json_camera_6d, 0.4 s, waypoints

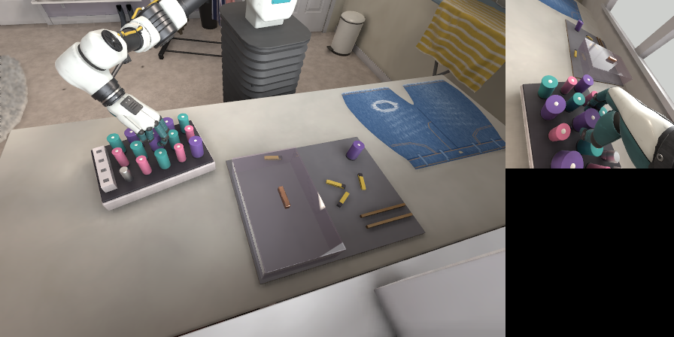R -276 -86 653, -7 57 82, 94 30 -13, 30, tips 14 24 124, 24 69 125, 6 69 125, -10 43 56, -22 42 51. Base. Camera 621, 8 -57 -82
{"arm": {"position": [-0.276, -0.086, 0.653], "rotation": [0.324, -0.762, 0.561, 0.944, 0.304, -0.132], "gripper": 0.030, "thumb": [0.014, 0.024, 0.124], "index": [0.024, 0.069, 0.125], "middle": [0.006, 0.069, 0.125], "ring": [-0.010, 0.043, 0.056], "little": [-0.022, 0.042, 0.051]}, "base": [0.000, 0.000, 0.000]}

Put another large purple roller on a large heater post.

{"arm": {"position": [-0.278, -0.072, 0.672], "rotation": [0.324, -0.761, 0.562, 0.943, 0.304, -0.132], "gripper": 0.032, "thumb": [0.014, 0.023, 0.124], "index": [0.024, 0.070, 0.125], "middle": [0.005, 0.070, 0.125], "ring": [-0.010, 0.043, 0.056], "little": [-0.022, 0.042, 0.051]}, "base": [0.000, 0.000, 0.000]}
